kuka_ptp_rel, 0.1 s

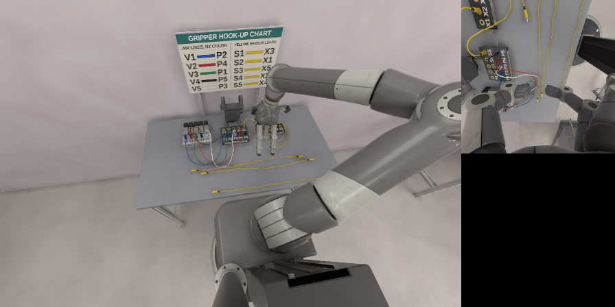R joints 78 52 88 122 152 -77 56, 475 -58 1138, -2 13 -99, -100 1 2, 25, tips 0 -25 158, 30 125 157, 0 23 160, -30 124 158. Torso joints 909. Base. Camera 7 146 1762, 51 -8 -86, -15 -99 0

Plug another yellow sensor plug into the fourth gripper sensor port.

PTP_REL {A1 -0.18, A2 -1.86, A3 -0.42, A4 1.30, A5 -0.48, A6 1.56, A7 0.24}
GRIP(24.3)
